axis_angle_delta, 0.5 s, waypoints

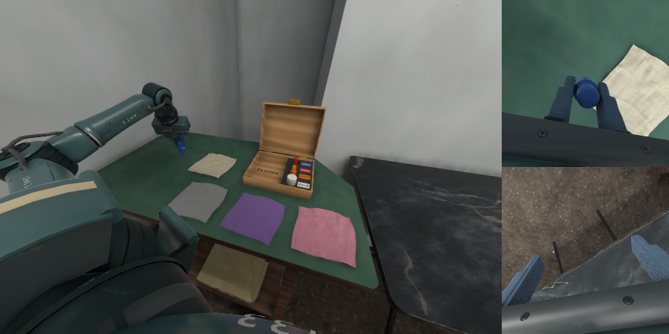R 378 -401 181, 0 0 -100, 0 100 0, 110. L 358 659 103, 25 25 -93, 67 -74 -2, 27. Base. Head 41 35. Camera 95 58 412, 61 54 -58, 66 -75 0

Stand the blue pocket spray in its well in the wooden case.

right position: 0.0 0.0 0.0
left position: 5.5 -9.0 0.2; rotation: -0.03 0.00 -1.00 8.6; gripper: 2.3
base: 0.0 0.0 0.0
